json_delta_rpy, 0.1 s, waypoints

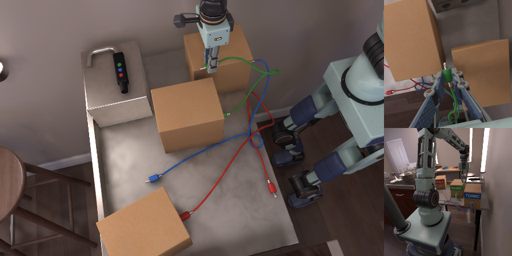R 476 -147 1079, 2 1 -100, 2 -100 -1, 19. Base. Camera 638 401 1853, -7 -42 -90, -97 25 -4

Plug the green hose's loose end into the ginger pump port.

{"arm": {"position": {"x": 96.3, "y": -13.6, "z": -9.6}, "rotation": {"roll": 2.4, "pitch": -5.3, "yaw": -2.7}, "grip": 0.00}, "base": {"forward": -0.3, "left": 0.3, "turn_left": 0.0}}
